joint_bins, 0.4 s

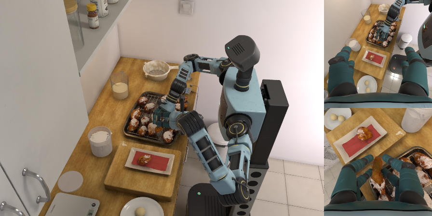R joints 62 45 -71 131 -126 66 -51, 426 -6 1069, 40 51 -76, 71 -70 -9, 18, tips 18 -17 131, 19 17 131, -19 16 132, -19 -17 130. L joints 65 82 -12 109 -43 96 -121, 346 264 1383, 24 -73 -64, -97 -22 -11, 112, tips 19 66 131, 19 -66 131, -19 -66 131, -19 66 131. Torso joints 788. Base. Camera 342 1108 2219, 5 -73 -68, -100 -8 1

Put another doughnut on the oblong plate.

129 60 119 76 119 126 143 40 128 128 128 128 128 128 128 129 127 128 128 129 128 128 128 128 128 128 128 255 128 128 128 128 128 128 128 128 128 128 128 128 128 128 128 128
